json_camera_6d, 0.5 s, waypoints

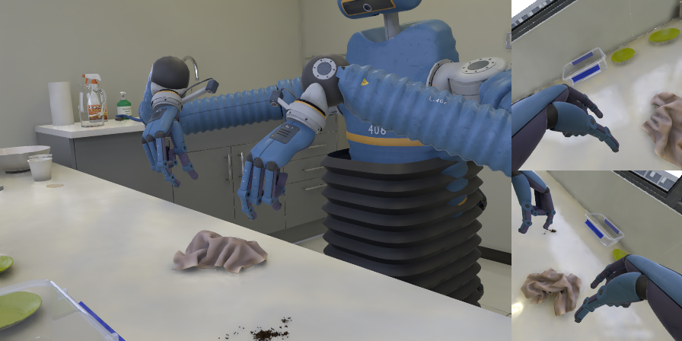R -149 14 999, 33 94 11, -45 25 -86, 31, tips 15 3 144, 15 66 142, 6 34 81, -9 32 71. L 12 63 813, -13 91 39, 66 -21 72, 31, tips 16 -3 144, 15 -65 142, 6 -34 81, -8 -32 71. Camera 344, -5 -98 -18
{"right": {"position": [-0.149, 0.014, 0.999], "rotation": [0.833, -0.234, -0.501, -0.446, 0.252, -0.859], "gripper": 0.031, "thumb": [0.015, 0.003, 0.144], "index": [0.015, 0.066, 0.142], "middle": [0.006, 0.034, 0.081], "ring": [-0.009, 0.032, 0.071]}, "left": {"position": [0.012, 0.063, 0.813], "rotation": [-0.737, -0.351, 0.578, 0.663, -0.211, 0.718], "gripper": 0.031, "thumb": [0.016, -0.003, 0.144], "index": [0.015, -0.065, 0.142], "middle": [0.006, -0.034, 0.081], "ring": [-0.008, -0.032, 0.071]}}

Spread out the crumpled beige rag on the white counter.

{"right": {"position": [-0.142, 0.081, 0.964], "rotation": [0.850, -0.306, -0.429, -0.363, 0.249, -0.898], "gripper": 0.015, "thumb": [0.015, 0.014, 0.144], "index": [0.015, 0.057, 0.141], "middle": [0.006, 0.034, 0.079], "ring": [-0.009, 0.032, 0.070]}, "left": {"position": [0.002, 0.090, 0.882], "rotation": [-0.751, -0.400, 0.525, 0.637, -0.234, 0.734], "gripper": 0.015, "thumb": [0.015, -0.014, 0.144], "index": [0.015, -0.058, 0.141], "middle": [0.006, -0.034, 0.079], "ring": [-0.008, -0.032, 0.070]}}
